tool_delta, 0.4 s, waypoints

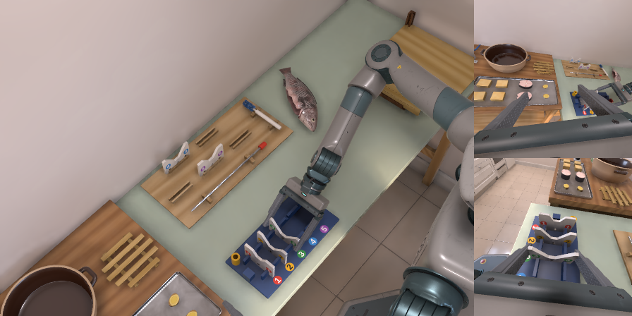R 84 1560 743, -47 72 -51, -74 0 68, 109. L -106 1308 387, -40 60 70, 66 -35 67, 128. Base. Camera 1619, -3 84 55, 100 3 0

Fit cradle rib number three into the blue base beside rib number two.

R496500504500500500490 L500500500 B500500500
